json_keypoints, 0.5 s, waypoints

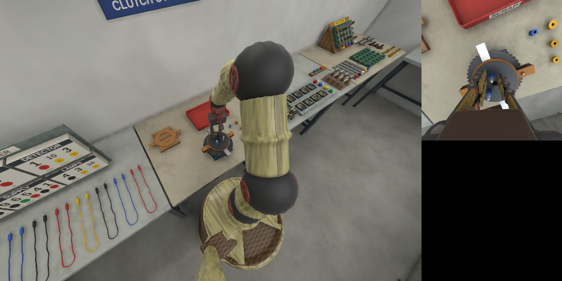R 446 -165 130, -1 1 -100, -32 -95 -1, 28. Camera 34 151 880, 44 -29 -85, -55 -83 0
{"arm": {"points": [447.0, -165.8, 250.4, 453.9, -142.3, 130.6, 438.9, -187.4, 130.3]}}

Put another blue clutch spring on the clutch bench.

{"arm": {"points": [446.2, -165.5, 248.9, 451.6, -149.7, 128.9, 441.3, -180.6, 128.8]}}
